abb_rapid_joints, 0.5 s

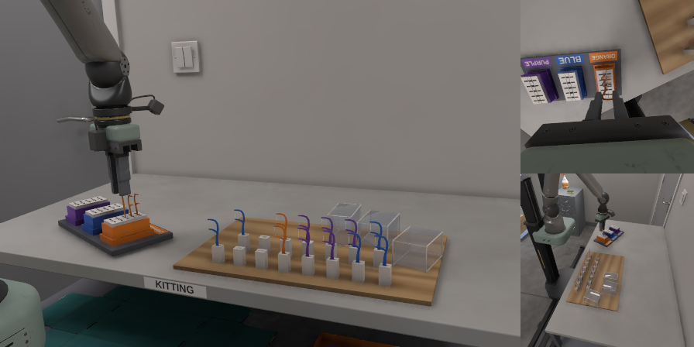R joints 16 13 19 127 -8 42 32, 418 5 115, -2 -2 -100, -41 -91 2, 19. Torso joints 521. Base. Camera -343 -639 359, 88 41 -23, 41 -91 -5
MoveAbsJ [16.3,12.9,19.3,126.8,-7.6,42.5,32.5], vmax, fine, tool0;
g_MoveTo 18.7;
Set_torso [521.4];
Set_base [0.0,0.0,0.0];

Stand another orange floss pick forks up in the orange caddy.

MoveAbsJ [15.9,14.4,18.8,127.5,-8.5,40.3,33.1], vmax, fine, tool0;
g_MoveTo 16.7;
